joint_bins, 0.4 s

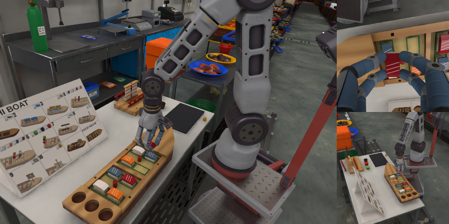R joints 43 8 139 -1 34 -53, 525 -228 965, -1 0 -100, 98 19 -1, 21, tips 18 -18 146, 18 18 146, -18 18 146, -18 -19 146. Torso joints 413. Base. Camera 956 265 1507, -62 -59 -52, -73 68 10

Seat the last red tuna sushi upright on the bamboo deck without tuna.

104 148 120 129 116 127 12 128 128 128 128 128 128 128 128 128 128 128 128 128 128 128 128
